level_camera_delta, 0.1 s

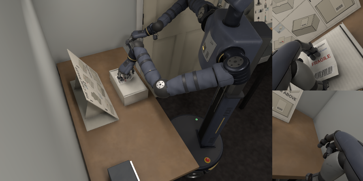R -12 936 1229, -34 94 -2, -94 -34 -4, 47, tips 15 4 124, 15 89 125, 6 43 74, -10 40 66, -22 39 60. L -43 961 963, 19 98 11, 86 -22 46, 60, tips 15 -9 124, 24 -85 125, 6 -84 125, -10 -40 66, -21 -40 59. Base. Camera 1068, 1 75 66, 100 -1 0

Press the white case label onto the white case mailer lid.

R500500500500500500499t500500500i500500500m500500500r500500500l500500500 L508497504500500498499t500500499i500501500r500500500l500500500
